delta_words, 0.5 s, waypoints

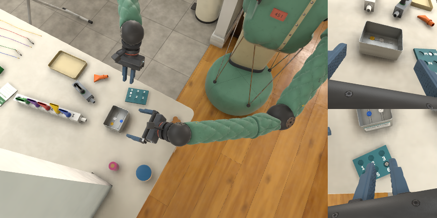R -164 818 463, -19 87 -46, -93 0 38, 22. L -127 857 275, -84 43 34, 38 0 93, 110. Camera 937, -1 93 37, 100 1 0

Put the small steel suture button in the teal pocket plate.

done
